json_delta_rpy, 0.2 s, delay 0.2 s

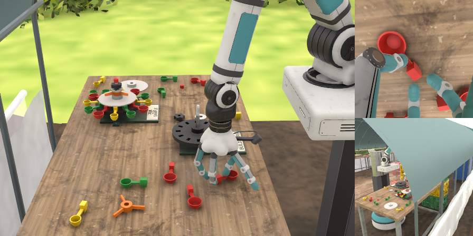R 377 130 32, 0 0 -100, 85 53 0, 40, tips 0 -27 146, 112 -37 129, 16 23 147, -16 23 147, -113 -37 129. Base. Camera 491 1125 722, 0 -89 -46, -100 1 -1

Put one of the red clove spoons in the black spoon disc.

{"arm": {"grip": 0.13, "thumb": {"thumb_x": 0.0, "thumb_y": -2.2, "thumb_z": -1.1}, "index": {"index_x": -1.1, "index_y": 0.0, "index_z": 1.1}, "middle": {"middle_x": 1.4, "middle_y": 2.4, "middle_z": -0.9}, "ring": {"ring_x": -1.2, "ring_y": 2.4, "ring_z": -0.9}, "little": {"little_x": 2.0, "little_y": 0.9, "little_z": 0.9}}}
